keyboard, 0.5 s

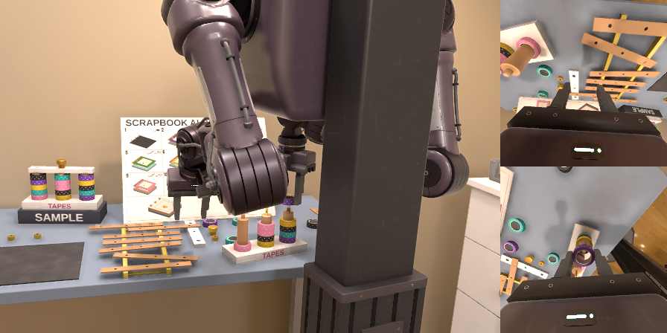R 107 341 1133, 0 100 0, 79 0 -61, 40. L -125 368 1070, -10 90 42, -97 0 -24, 50. Base. Camera 472, 1 23 97, 100 -4 0

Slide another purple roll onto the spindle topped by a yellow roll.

R> d1 f15 s1 x3 L> s1
